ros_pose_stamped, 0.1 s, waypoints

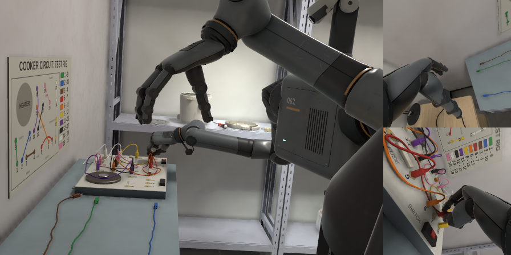R 317 -725 67, 19 -61 -77, 93 -13 33, 0, tips 14 38 122, 24 57 124, 6 45 63, -14 43 56. L 547 184 372, 0 0 -100, -100 0 0, 96, tips 17 13 122, 29 -106 123, 6 -107 125, -18 -107 121. Base. Camera 769 811 468, -37 -91 -17, -93 36 8
right_pose: {position: {x: 0.3174, y: -0.7252, z: 0.0673}, orientation: {x: 0.742, y: 0.578, z: -0.120, w: 0.318}}
right_gripper: {position: 0.0000}
right_thumb: {thumb_x: 0.0137, thumb_y: 0.0384, thumb_z: 0.1223}
right_index: {index_x: 0.0244, index_y: 0.0569, index_z: 0.1243}
right_middle: {middle_x: 0.0056, middle_y: 0.0448, middle_z: 0.0634}
right_ring: {ring_x: -0.0136, ring_y: 0.0428, ring_z: 0.0559}
left_pose: {position: {x: 0.5470, y: 0.1841, z: 0.3720}, orientation: {x: 0.707, y: -0.707, z: 0.000, w: 0.000}}
left_gripper: {position: 0.0960}
left_thumb: {thumb_x: 0.0169, thumb_y: 0.0127, thumb_z: 0.1219}
left_index: {index_x: 0.0291, index_y: -0.1060, index_z: 0.1235}
left_middle: {middle_x: 0.0056, middle_y: -0.1069, middle_z: 0.1246}
left_ring: {ring_x: -0.0180, ring_y: -0.1070, ring_z: 0.1210}
base: {forward: 0.0000, left: 0.0000, turn_left: 0.000}

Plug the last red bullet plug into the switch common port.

right_pose: {position: {x: 0.3156, y: -0.7193, z: 0.0623}, orientation: {x: 0.747, y: 0.584, z: -0.105, w: 0.299}}
right_thumb: {thumb_x: 0.0196, thumb_y: 0.0584, thumb_z: 0.1145}
right_index: {index_x: 0.0224, index_y: 0.0358, index_z: 0.1143}
right_middle: {middle_x: 0.0056, middle_y: 0.0448, middle_z: 0.0633}
right_ring: {ring_x: -0.0135, ring_y: 0.0429, ring_z: 0.0558}
left_pose: {position: {x: 0.5470, y: 0.1837, z: 0.3722}, orientation: {x: 0.707, y: -0.707, z: 0.000, w: 0.000}}
base: {forward: -0.0003, left: -0.0001, turn_left: 0.000}
